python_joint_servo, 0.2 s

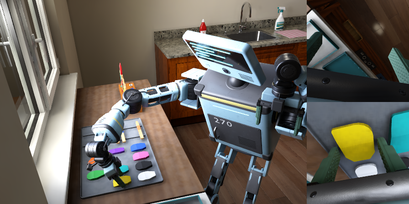R joints 120 35 -115 54 -54 88 52, 577 -317 24, -32 25 -91, -63 -78 1, 62. L joints 157 49 -82 108 -49 115 -109, 353 238 385, 0 0 -100, 0 100 0, 110. Torso joints 412. Base. Camera 1191 403 903, -68 -56 -47, -61 79 -6
right.servo_j([2.095, 0.617, -2.009, 0.947, -0.951, 1.543, 0.907])
right.gripper.move(0.062)
left.servo_j([2.732, 0.857, -1.432, 1.887, -0.863, 2.016, -1.911])
left.gripper.move(0.110)
torso.move(0.412)
base.move(0.000, 0.000, 0.000)

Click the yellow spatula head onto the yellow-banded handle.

right.servo_j([2.091, 0.618, -2.009, 0.953, -0.952, 1.535, 0.909])
